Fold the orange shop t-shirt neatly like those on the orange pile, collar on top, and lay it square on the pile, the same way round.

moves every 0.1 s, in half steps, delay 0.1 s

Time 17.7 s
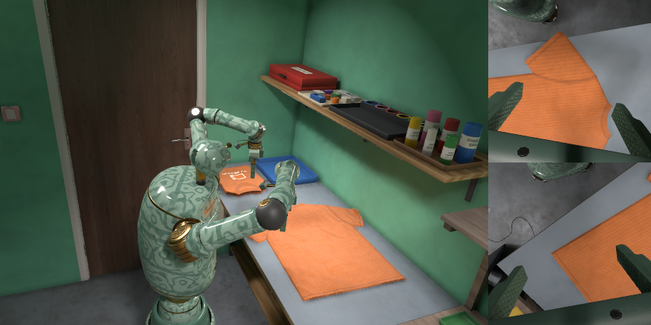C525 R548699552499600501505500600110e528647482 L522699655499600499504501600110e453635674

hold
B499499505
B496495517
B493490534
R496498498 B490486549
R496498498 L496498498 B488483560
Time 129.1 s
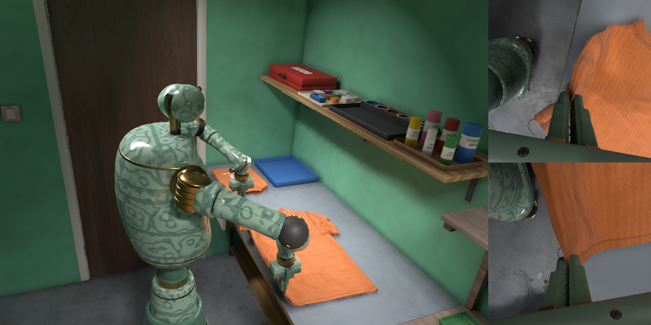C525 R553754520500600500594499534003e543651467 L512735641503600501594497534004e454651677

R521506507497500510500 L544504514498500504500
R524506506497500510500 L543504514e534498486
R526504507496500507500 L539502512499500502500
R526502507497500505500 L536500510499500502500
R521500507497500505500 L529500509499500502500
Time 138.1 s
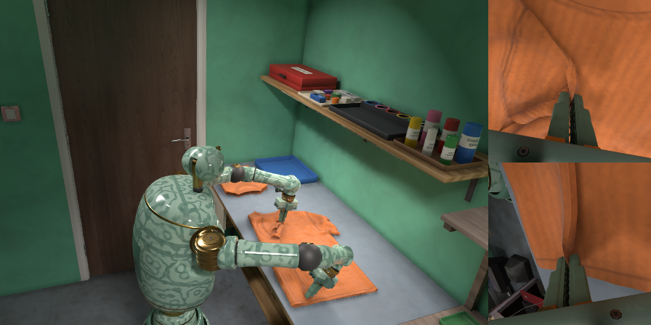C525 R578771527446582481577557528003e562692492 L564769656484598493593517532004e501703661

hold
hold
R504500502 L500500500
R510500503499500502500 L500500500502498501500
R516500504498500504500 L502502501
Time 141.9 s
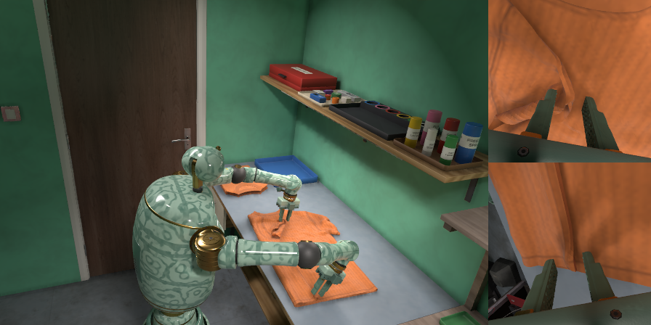C525 R588768531455588484583548530033e562692494 L567769658487599495593514534033e502702660

R507466504507500483500 L498466499
R510462503508500481500 L498462499
R510464503508500481500 L498464499
R507470504507500483500 L500468500e499476502
R504482502 L500482500
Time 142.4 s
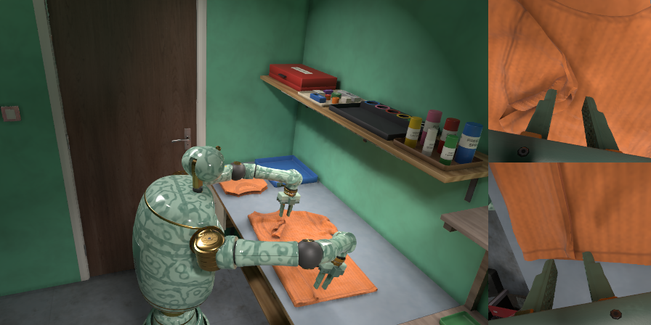C525 R590760531470595489589532532033e561684485 L567760658487599495593514534033e502697661

R500492500502500496500
L498500499
hold
R498500499
hold
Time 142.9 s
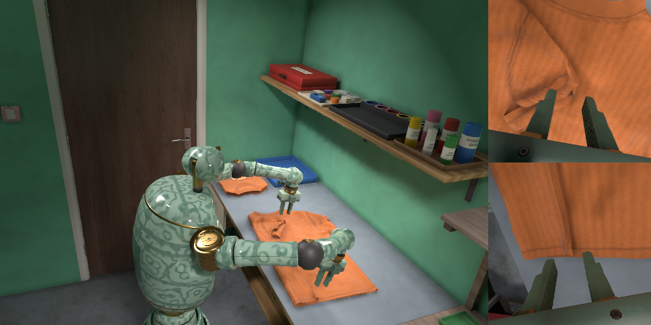C525 R590758532473596491590529533033e561684484 L567759658487599495593514534033e502697661

hold
hold
B502500500
B504500500
B506500500
B507499500
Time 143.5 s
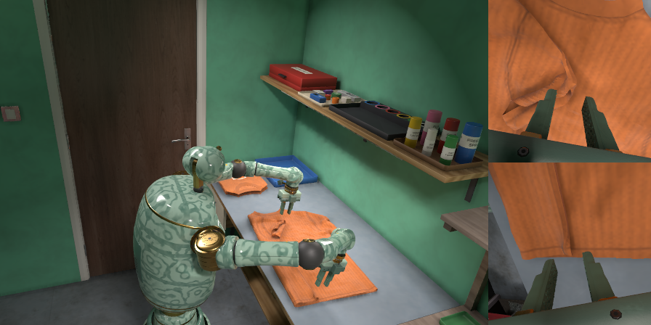C525 R592758532473596490590529533033e562684484 L569759658487599495593514534033e503697661

B509499500
B511499500
B513500500
B514500500
B516499500
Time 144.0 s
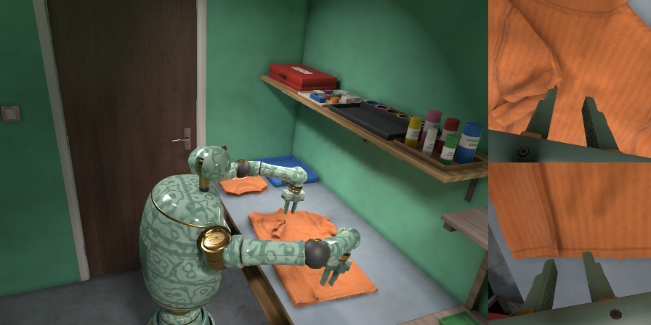C525 R598758534473596490590529533033e568684486 L575759660487599495593514534033e509697663

B517499500
B518499500
B519499500
B519499500
B520499499
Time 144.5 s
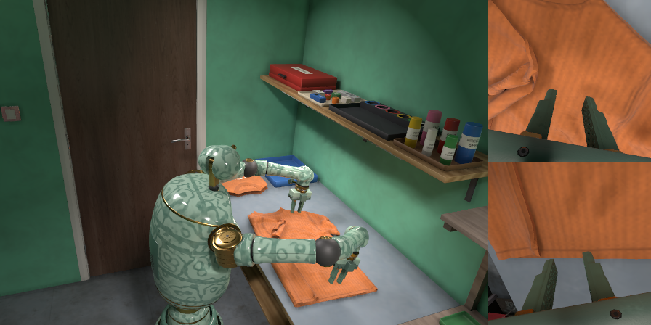C525 R607758537473596490590529533033e578684489 L584759663487599495593514534033e519697666

B520499499
B521499500
B521498500
B520498500
B520499500
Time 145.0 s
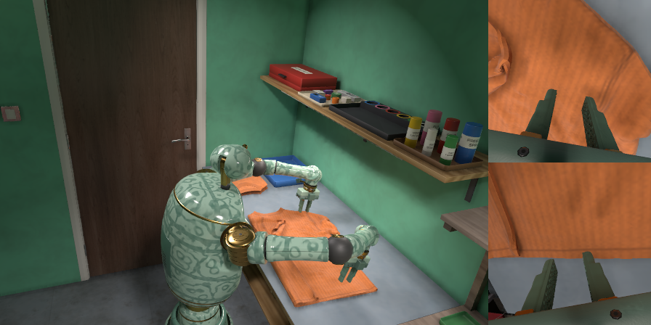C525 R618759539473596490590529533033e588684492 L595759666487599495593514534033e530697669

B520499500
B519499500
B518499500
B517499500
B516499500
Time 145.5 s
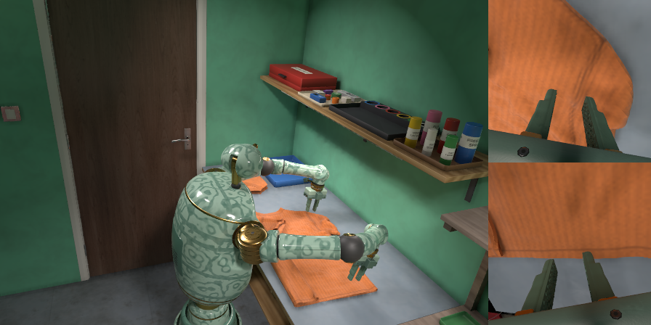C525 R628758542473596491590529533033e598684495 L605759669487599495593514534033e540697672

B514499500
B513500500
B511500500
B509499500
B508499500
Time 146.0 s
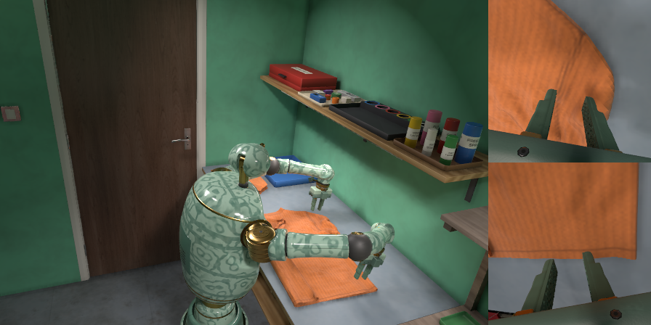C525 R634758544473596490590529533033e604684497 L611759671487599495593514534033e546697674

B506500500
B504500500
hold
hold
L501498498500500500503
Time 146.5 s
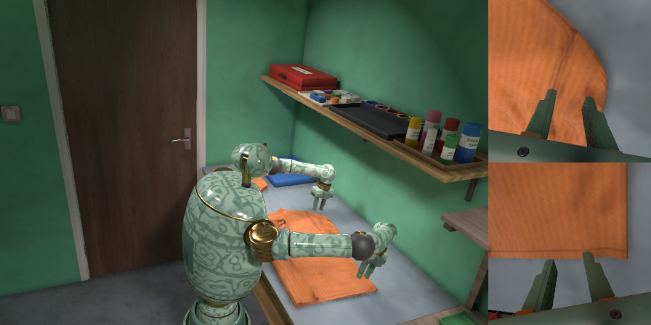C525 R636758545473596490590529533033e606684497 L613759671487599495593514534033e548697674

R506500501502500496500 L507500499501500498500
R515500501503500495500 L512500499503500495506
R519502499502500492500 L517500498504500493500
R519502499503500490503 L519502499502500492504
R522506501503500490500 L522506498502500492500
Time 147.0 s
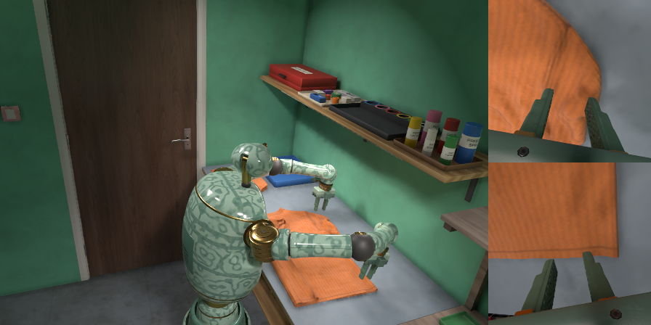C525 R640759545478597492591523533036e606684497 L617759671492600497594509534044e549697673

R522508501503500490500 L521506500505502491505
R522510501504500488500 L519508499506500489500
R522510501505500487500 L516508499503500490500
R521512502505500487500 L512510499502500492500
R520514501506500489500 L509516500503500495500
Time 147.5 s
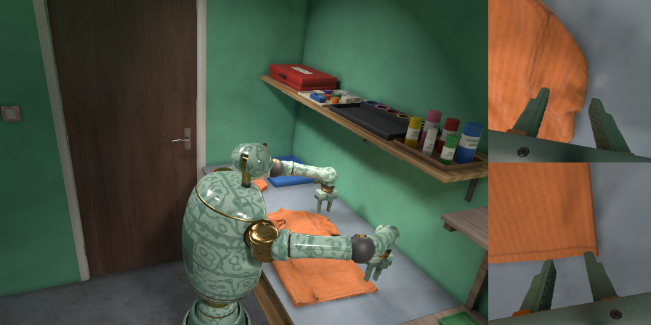C525 R646762545489599496593512534036e606686496 L622762671500600500594500534049e550699672

R518516500506500489500 L506520501502500496500
R516518499504500488500 L504524500502500496500
R513522500503500490500 L503524499
R512524499502500492500 L503526499501500498500
R510524498501500494500 L503526499499500497500
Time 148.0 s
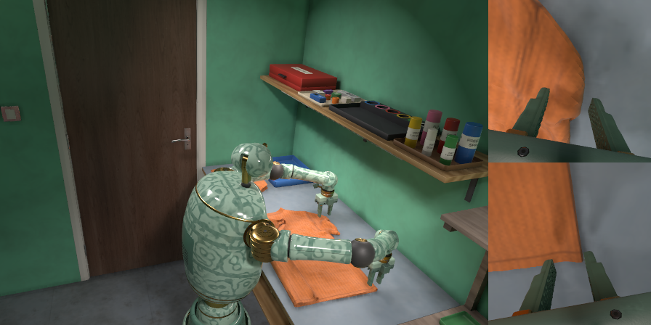C525 R650768545497600499594503534036e606690495 L623769671502600501594498534049e550702670

R509520500503500495500 L502522501500500496500
R504512502 L499512502501500498500
hold
hold
hold
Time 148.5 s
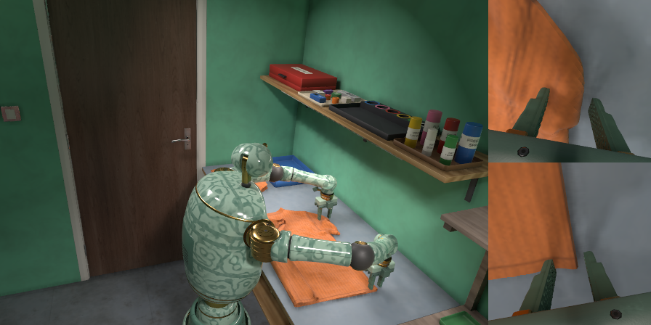C525 R652771545500600500594500534036e606692495 L624772671503600501594497534049e550704670

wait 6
R499500502 L498500499
R496508507 L498508499
R494514511 L498516499
R496512507 L500514500
R498506504 L500506500
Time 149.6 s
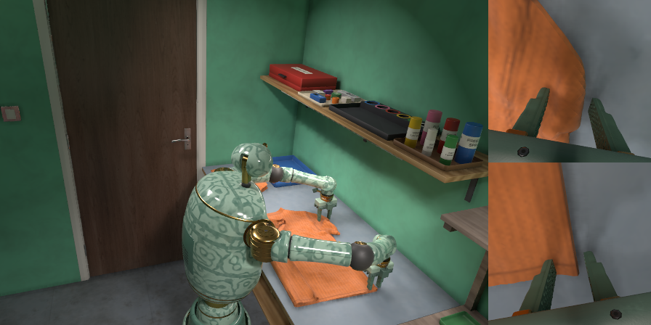C525 R651773547500600500594500534036e607693496 L624774671503600501594497534049e550706670

R498504499 L498502499
R498502499 L498504499
R498502499 L499504502
R498504499 L500504500
R498504499
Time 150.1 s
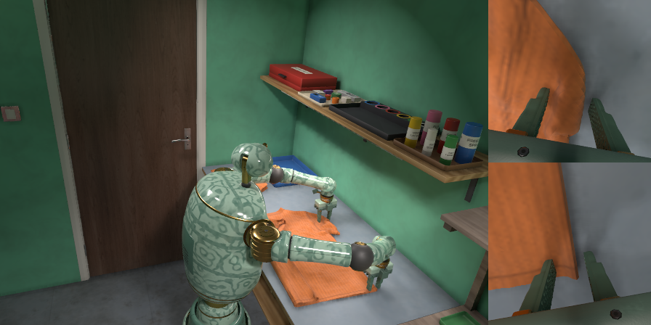C525 R651774547500600500594500534036e607694496 L624775671503600501594497534050e550706669

R500504500 L498502499
L500504500
hold
hold
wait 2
R498502499501500498497 L498502499500500500497
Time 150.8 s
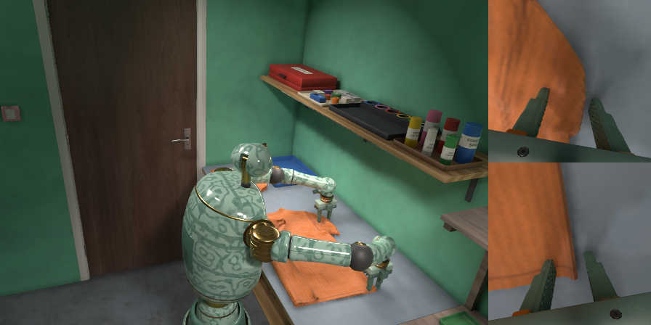C525 R651775547500600500594500534036e607694496 L624776671503600501594497534049e551706669

hold
R496504498500500500497 L496502498501500498497
L494502499
R496502498500500500497 L494504499500500500497
hold
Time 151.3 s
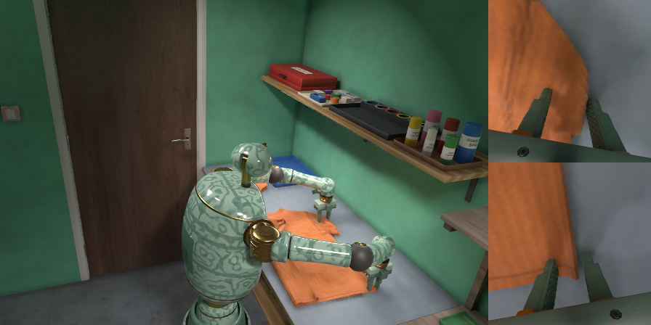C525 R651775547500600500594500534027e607694496 L623776670503600501594496533040e550706670

R496504498500500500497 L495502497500500500497
L492502498
R496504498501500498497 L494504499501500498497
R494502499 L494504499
R496504500500500500497 L494502499500500500497
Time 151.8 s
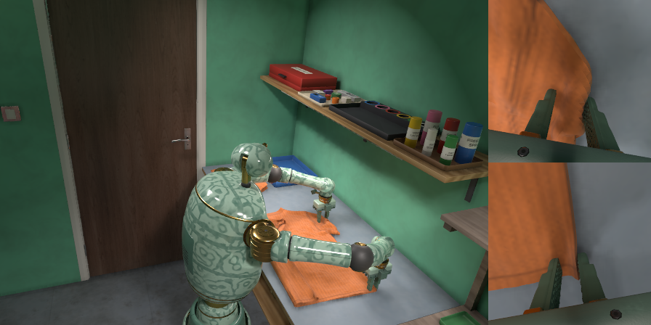C525 R650774547500600500594500534021e606693495 L622776670504600501594496533034e548706672

R496504498 L494502499
R496502498500500500497 L495504497500500500497
R495502497 L493504496
R495504497500500500497 L492504498500500500497
R490504497 L490502497
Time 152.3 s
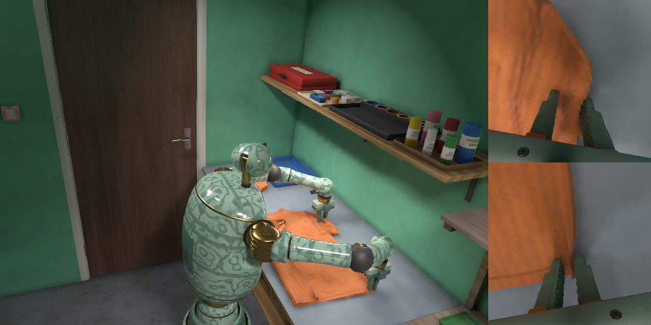C525 R649775546500600500594500534012e606693494 L620776669504600501594496533025e547706674

R490504497500500500497 L490502497500500500497
R491504495 L492504498
R495504497499500502497 L496504498500500500497
hold
R498504499500500500497 L500504500500500500497
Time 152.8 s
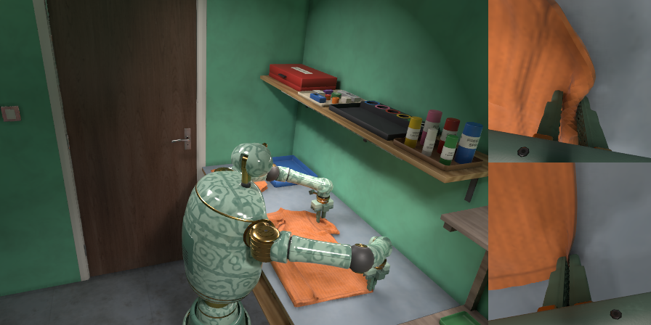C525 R648774546500600500594500534003e606693493 L619776669504600501594496534018e546706675

hold
L500502500500500500497
R498504499499500502507
L500502500500500500497
hold
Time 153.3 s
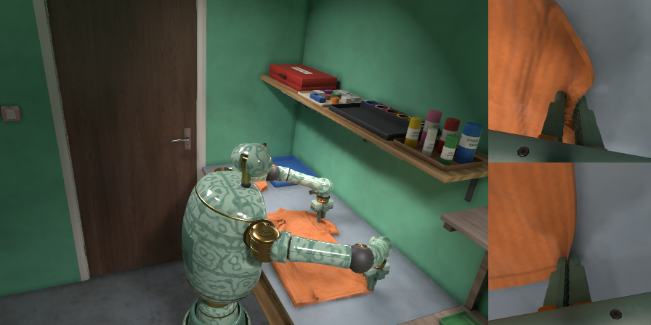C525 R648774546500600500594500534003e606693493 L619776669503600501594496533010e546706675

L500502500500500500497
hold
hold
R496492498501500498500 L498488499501500498500
R494480499502500496500 L496474500503500495497
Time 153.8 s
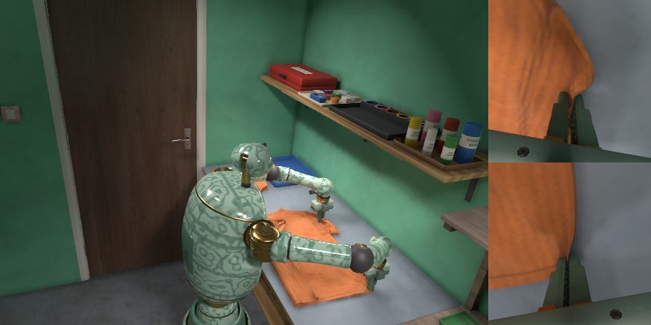C525 R648774546500600500594500534003e606692492 L619776669503600501594496533005e545706675

R492472498504500493500 L494464499504500493500
R490468497504500493500 L490460497502500492500
R488466496504502493500 L487458495502498492500
R486466497502502492500 L484458496502498492500
R482470495502500492500 L482460495502500492507
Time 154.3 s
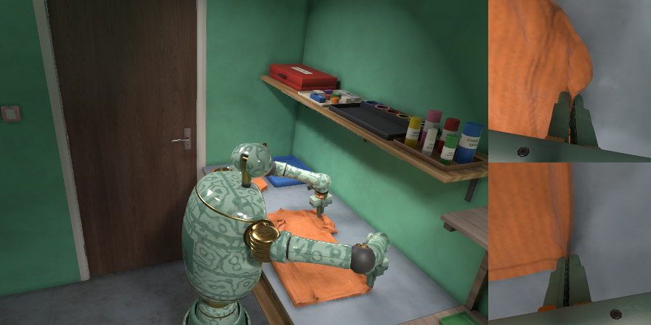C525 R645767545507600503594493533002e604687486 L616766668510599504593489534004e539700682

R480472494503500490500 L480462494503500490500
R479472493504500488500 L476464494506500489500
R477474492505500487500 L471468491504500488500
R474476493507500488500 L467470489505500487500
R470478493506500489500 L464472490505500487500
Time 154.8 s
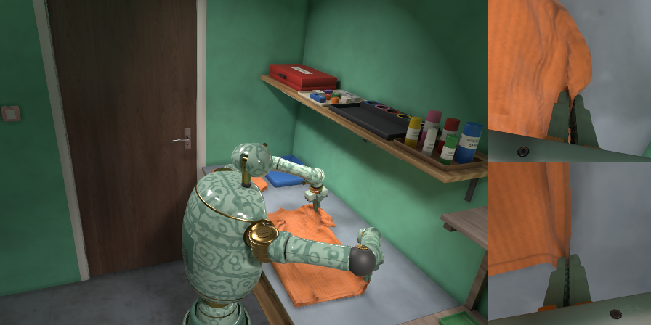C525 R640759544518598506593481533002e600684477 L610756667520598507592478533005e530696689

R469478490504500488500 L463474489504500488500
R467482489504500488500 L461478488504500488500
R469486490504500488500 L462482487505500491500
R469488490503500490500 L464486488505500491500
R471490491502500492500 L465488488503500490500
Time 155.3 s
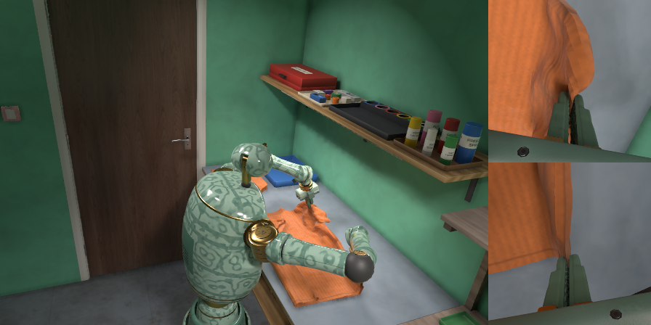C525 R632755541528595510590470532002e595683468 L600750663531594511589467532005e519694695

R477492492504500493500 L469490490502500492500
R487496495 L480494494
R495500497
hold
hold
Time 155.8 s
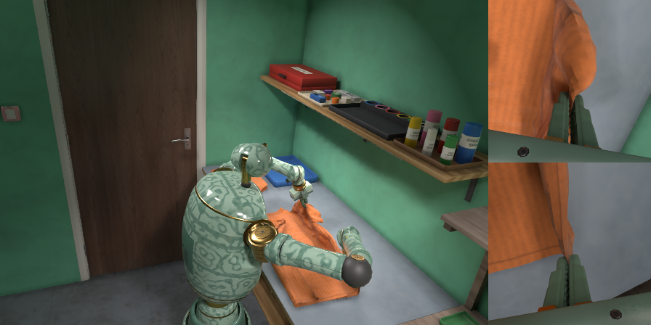C525 R628753540532594512589466531002e594683465 L595749662535593513587463532005e516694696

hold
hold
hold
hold
hold
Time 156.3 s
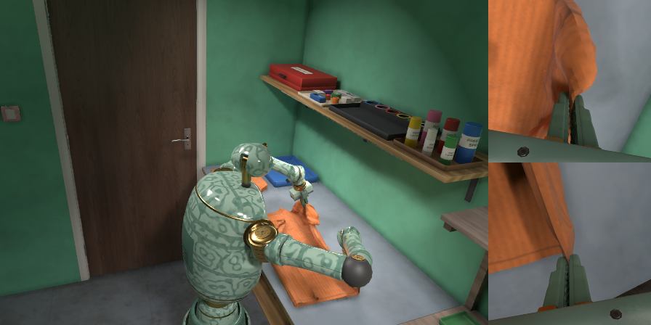C525 R628754540532594512589466531002e594683465 L595749662535593513587463532005e516693696

hold
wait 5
L499500502
R501498503 L500498504 B500499500
R501498507 L502498505 B499498500
R500500509 L502498508 B497496500
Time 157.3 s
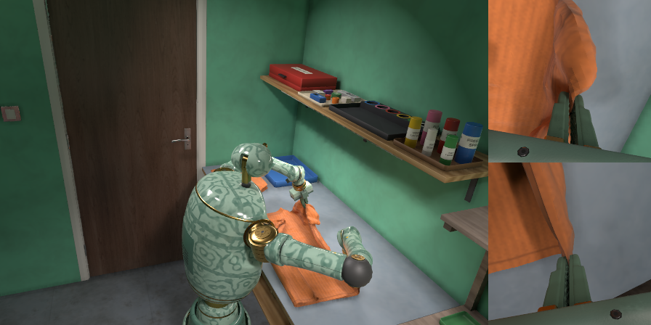C525 R628753540532594512589466531002e594683466 L595749662535593513587463532005e515694696

R502500510 L502498510 B496495500
R502498513 L501498512 B496494500
R505498516 L503500515 B495493500
R506498519 L505500521 B494492500
R505498521 L504498522e495494502 B494491501
